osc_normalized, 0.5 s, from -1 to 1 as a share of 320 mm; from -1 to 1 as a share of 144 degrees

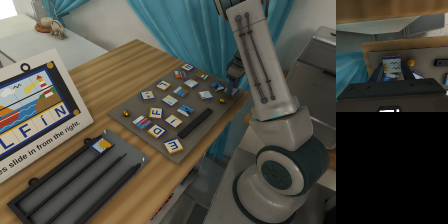R 277 -425 48, 0 -1 -100, 14 99 -1, 49. Camera 189 395 626, 29 -66 -70, -87 -48 9

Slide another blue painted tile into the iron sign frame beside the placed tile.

[0.166, 0.252, 0.047, -0.002, -0.001, 0.165, 0.26]
